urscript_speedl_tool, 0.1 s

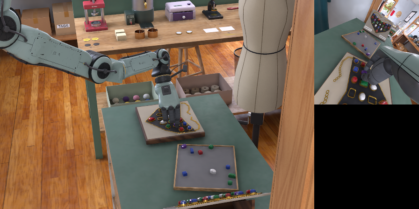R 47 946 1517, 12 99 0, 11 -1 -99, 2, tips 19 41 148, 21 71 150, 8 53 84, -13 49 75. Camera 993, -1 49 87, 100 3 0

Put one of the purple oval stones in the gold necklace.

speedl(in_tool([-0.001, 0.000, 0.004, -0.06, 0.03, -0.01]), a=5)
rq_move(255)
set_thumb([0.000, 0.000, 0.000])
set_index([0.000, 0.000, 0.000])
set_middle([0.000, 0.000, 0.000])
set_ring([0.000, 0.000, 0.000])
